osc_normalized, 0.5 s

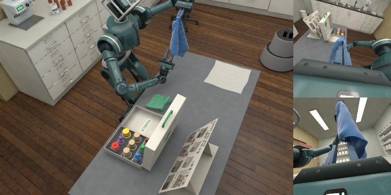R 432 -14 246, 2 71 71, 100 -2 -1, 32. L 458 52 477, 0 -93 -37, -100 1 -1, 2. Base. Camera 1055 -1300 1343, -38 56 -74, 87 49 -8

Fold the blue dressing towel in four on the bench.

[-0.004, 0.098, 0.120, 0.000, 0.000, 0.000, 0.42, 0.000, 0.000, 0.000, 0.000, 0.000, 0.000, 0.96, 0.000, 0.000, 0.000]
